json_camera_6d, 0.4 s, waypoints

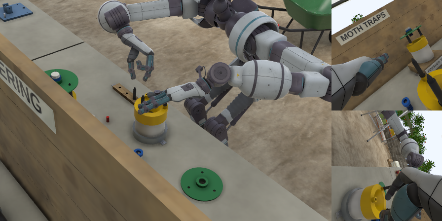R -107 -141 1616, -12 99 8, 96 14 -26, 15, tips 21 33 153, 23 83 155, 9 55 93. L -3 24 1472, -44 80 41, 76 9 65, 34, tips 72 -128 92, 37 -175 123, 6 -190 126. Camera 1159, 8 -77 -64
{"right": {"position": [-0.107, -0.141, 1.616], "rotation": [0.267, -0.048, 0.963, 0.957, 0.135, -0.258], "gripper": 0.015, "thumb": [0.021, 0.033, 0.153], "index": [0.023, 0.083, 0.155], "middle": [0.009, 0.055, 0.093]}, "left": {"position": [-0.003, 0.024, 1.472], "rotation": [-0.480, -0.592, 0.647, 0.758, 0.092, 0.646], "gripper": 0.034, "thumb": [0.072, -0.128, 0.092], "index": [0.037, -0.175, 0.123], "middle": [0.006, -0.190, 0.126]}}

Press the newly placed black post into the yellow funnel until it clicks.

{"right": {"position": [-0.129, -0.152, 1.732], "rotation": [0.269, -0.045, 0.962, 0.955, 0.138, -0.261], "gripper": 0.015, "thumb": [0.021, 0.034, 0.153], "index": [0.022, 0.083, 0.155], "middle": [0.009, 0.055, 0.092]}, "left": {"position": [-0.109, 0.005, 1.511], "rotation": [-0.706, -0.495, 0.506, 0.590, -0.016, 0.807], "gripper": 0.034, "thumb": [0.072, -0.128, 0.092], "index": [0.038, -0.177, 0.120], "middle": [0.006, -0.189, 0.126]}}
